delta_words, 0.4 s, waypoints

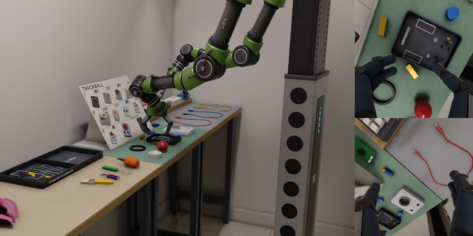R -10 425 2393, -5 100 2, 89 4 45, 126, tips 0 -75 146, 12 74 147, -12 74 147. L -78 523 2006, 2 96 29, 100 0 -6, 66, tips 0 44 143, 12 -40 142, -12 -38 140. Base. Camera 1379, 1 22 98, 100 -2 0

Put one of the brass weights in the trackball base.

R left 1 tipaway 0 L left 1 down 6 near 18 tipnear 11 ccw 25 tipright 3 close 35t500480487i500518488m500517491 B499501500
